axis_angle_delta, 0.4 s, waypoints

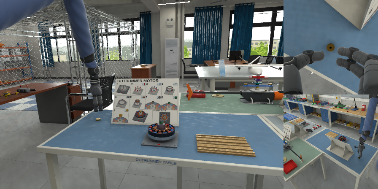R 458 -806 64, -1 0 -100, -100 4 1, 29, tips 0 -27 158, 15 25 160, -15 25 160. Base. Camera -763 -633 441, 90 -36 -23, -38 -92 -4

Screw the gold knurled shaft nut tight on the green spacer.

position: 0.1 0.1 -7.2; rotation: -0.55 -0.82 -0.17 0.3; gripper: 2.9; thumb: 0.0 0.1 0.0; index: 0.0 0.0 0.0; middle: 0.0 0.0 0.0
